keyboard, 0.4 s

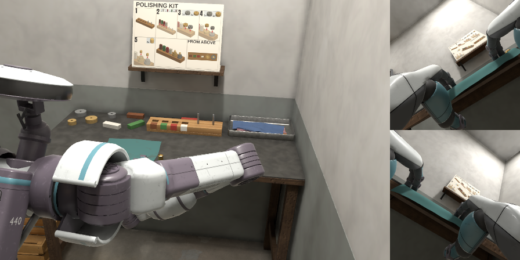R -204 815 1290, 11 46 88, 7 -89 46, 84, tips 21 5 153, 30 110 155, 6 110 154. L -391 814 1312, 9 47 88, -6 88 -46, 84, tips 21 -5 153, 30 -110 155, 6 -110 155. Base. Camera 1582, 1 43 91, 100 -3 0

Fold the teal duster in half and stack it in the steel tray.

R> r6 w1 x12 thumb 0 14 0 index 1 6 0 middle 0 7 1 L> r6 w1 x13 thumb 0 -14 0 index 0 -9 0 middle 0 -5 0
